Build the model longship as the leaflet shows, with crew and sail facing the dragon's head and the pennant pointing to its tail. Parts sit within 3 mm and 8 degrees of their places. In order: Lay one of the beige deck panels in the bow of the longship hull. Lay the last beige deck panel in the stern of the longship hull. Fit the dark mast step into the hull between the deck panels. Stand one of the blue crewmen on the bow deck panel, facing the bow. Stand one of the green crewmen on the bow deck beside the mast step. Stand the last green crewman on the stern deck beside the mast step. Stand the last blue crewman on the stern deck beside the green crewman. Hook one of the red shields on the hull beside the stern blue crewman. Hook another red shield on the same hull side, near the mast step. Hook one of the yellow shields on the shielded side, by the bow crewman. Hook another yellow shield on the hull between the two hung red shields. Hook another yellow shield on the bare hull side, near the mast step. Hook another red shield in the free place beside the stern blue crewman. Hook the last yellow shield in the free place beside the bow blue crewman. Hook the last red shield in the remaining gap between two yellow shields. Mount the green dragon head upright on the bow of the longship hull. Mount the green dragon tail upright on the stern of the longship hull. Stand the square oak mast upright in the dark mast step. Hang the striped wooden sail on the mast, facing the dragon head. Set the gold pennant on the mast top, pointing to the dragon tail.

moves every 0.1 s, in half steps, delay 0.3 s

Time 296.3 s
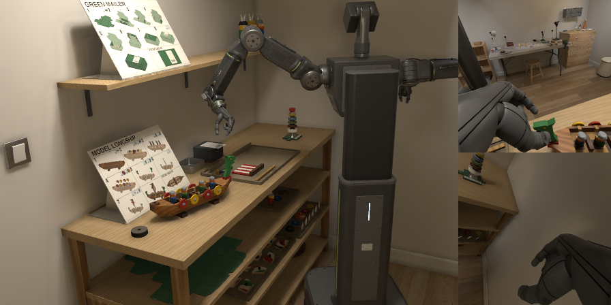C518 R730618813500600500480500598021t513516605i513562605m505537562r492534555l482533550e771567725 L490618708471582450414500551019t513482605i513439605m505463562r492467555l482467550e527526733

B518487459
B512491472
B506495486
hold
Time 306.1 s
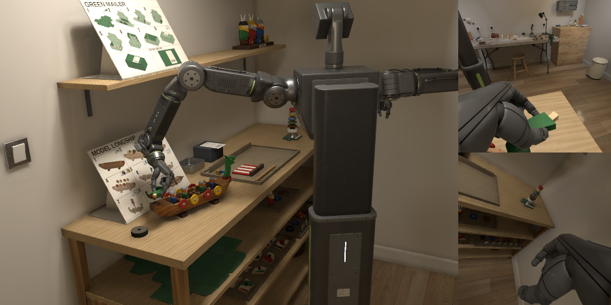C518 R670618740501600500470500596021t513516605i513562605m505537562r492534555l482533550e720567656 L431644608472576442407492535010t513477604i513446605m505462554r492465548l482465543e464551643

L490480500468444572500
L491482503467442574500
L494484506470442574500
L496486507470442574500
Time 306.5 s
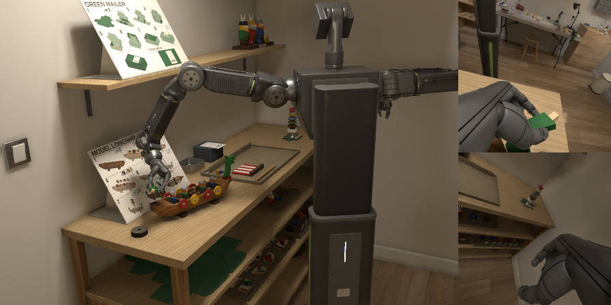C518 R670618740501600500470500596021t513516605i513562605m505537562r492534555l482533550e720567656 L428640607469553421409461510010t513476604i513446605m505462554r492465548l482465543e463552645

L497488508471442575500
L498492511471440575500
L498496513473442576500
L498498513475442577500
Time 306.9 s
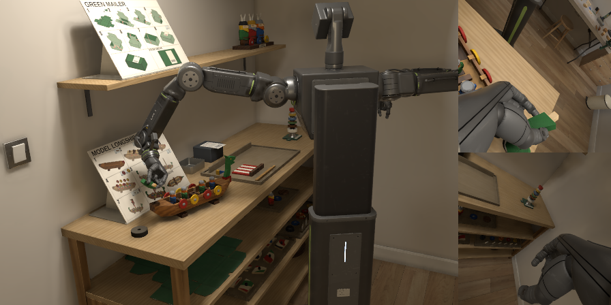C518 R670618740501600500470500596021t513516605i513562605m505537562r492534555l482533550e720567656 L427637608483525405434425493010t513476604i513446605m505462554r492465548l482465543e463553647

L500500514477442576500
L498502513477442576500
L497506515477442576500
L496510517477442576500
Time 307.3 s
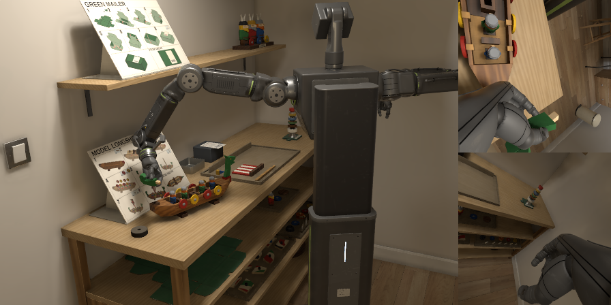C518 R670618740501600500470500596021t513516605i513562605m505537562r492534555l482533550e720567656 L428636610511507401478403490010t513476604i513446605m505462554r492465548l482465543e463554649

L493512517479442578500
L493514517481442579500
L490516515481442579500
L489516517482442580500
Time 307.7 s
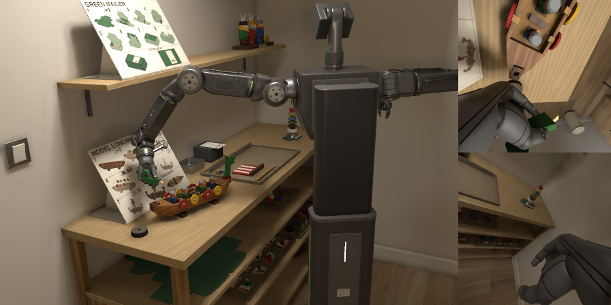C518 R670618740501600500470500596021t513516605i513562605m505537562r492534555l482533550e720567656 L428638614542507409525403504010t513476604i513446605m505462554r492465548l482465543e462556651

L485518514483442578500
L483518515483442578500
L482520512486446575500
L482520509487450569500
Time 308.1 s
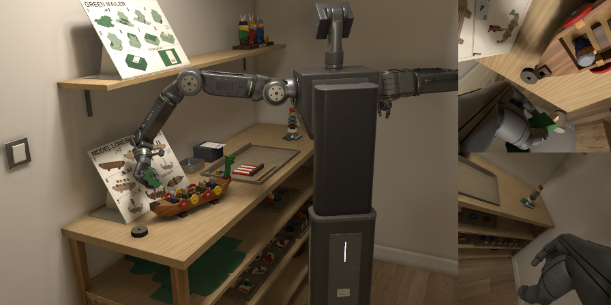C518 R670618740501600500470500596021t513516605i513562605m505537562r492534555l482533550e720567656 L427641617564523427561426530010t513476604i513446605m505462554r492465548l482465543e462557652

L483518508488456560500
L486516507491464549500
L491524503493478532500
L497532501
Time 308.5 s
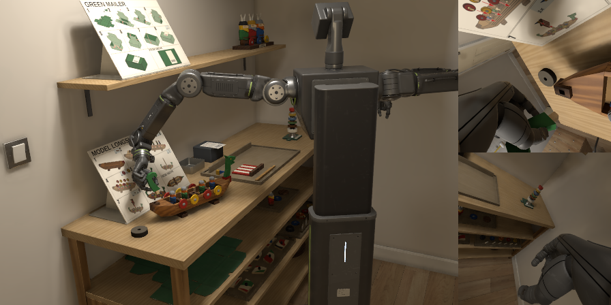C518 R670618740501600500470500596021t513516605i513562605m505537562r492534555l482533550e720567656 L423645620570547445572458556010t513476604i513446605m505462554r492465548l482465543e461560652

L501526498499496504500
L501514498
hold
hold
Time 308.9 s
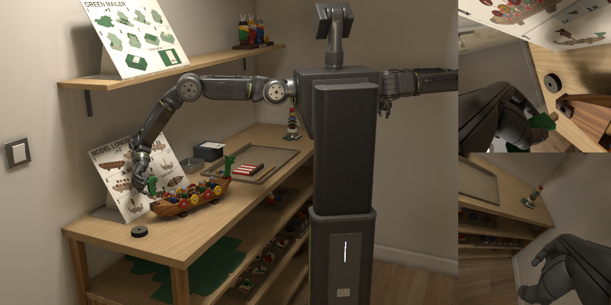C518 R670618740501600500470500596021t513516605i513562605m505537562r492534555l482533550e720567656 L422650621568554451571470564010t513476604i513446605m505462554r492465548l482465543e461564652

hold
L503502499499502502500
L503506499
L503508499
L501506498500502500500
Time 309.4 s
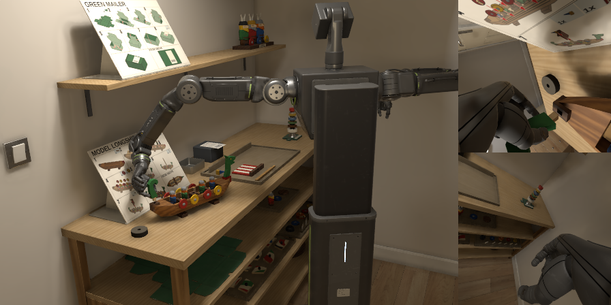C518 R670618740501600500470500596021t513516605i513562605m505537562r492534555l482533550e720567656 L422651621568555451571470564010t513476604i513446605m505462554r492465548l482465543e461565652

L501506498
L501506498
L503508499
L501508498
